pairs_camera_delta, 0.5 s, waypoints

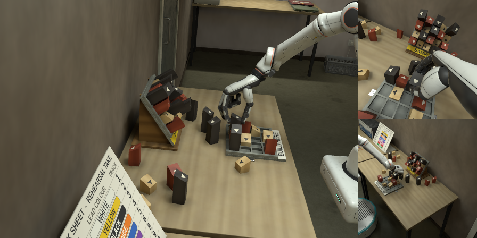R 233 0 1653, -6 98 17, -99 -8 10, 34, tips 22 36 176, 34 91 178, 9 91 177, -15 61 79, -31 60 72. Base. Camera 814, 6 -90 -44

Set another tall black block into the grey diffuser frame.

position x=-1 y=+9 z=+4 rotation rx=+0.1 ry=+0.0 rz=+0.0 grip=-15 thumb thumb_x=+5 thumb_y=+38 thumb_z=-12 index index_x=-3 index_y=-21 index_z=-7 middle middle_x=-2 middle_y=-16 middle_z=-6 ring ring_x=+0 ring_y=+1 ring_z=+0 little little_x=+1 little_y=-1 little_z=+0 | base forward=+0 left=+0 turn_left=+0.0
